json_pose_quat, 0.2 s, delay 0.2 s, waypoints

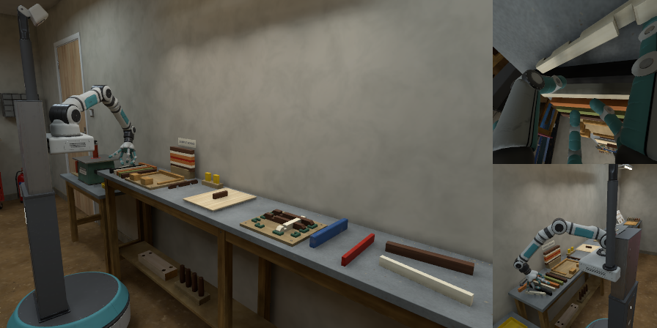R 464 351 63, -27 -40 -88, 49 -84 23, 50, tips 0 -34 147, 112 -37 129, 19 26 146, -19 27 146, -113 -37 129. Base. Camera -215 -1837 484, 62 76 -19, 78 -63 1
{"arm": {"position": [0.464, 0.351, 0.063], "rotation": [0.168, 0.941, 0.229, -0.184], "gripper": 0.050, "thumb": [0.000, -0.034, 0.147], "index": [0.112, -0.037, 0.129], "middle": [0.019, 0.026, 0.146], "ring": [-0.019, 0.027, 0.146], "little": [-0.113, -0.037, 0.129]}, "base": [0.000, 0.000, 0.000]}

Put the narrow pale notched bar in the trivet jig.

{"arm": {"position": [0.471, 0.361, 0.094], "rotation": [0.140, 0.949, 0.236, -0.153], "gripper": 0.051, "thumb": [0.000, -0.034, 0.146], "index": [0.113, -0.036, 0.129], "middle": [0.020, 0.027, 0.146], "ring": [-0.019, 0.026, 0.146]}}
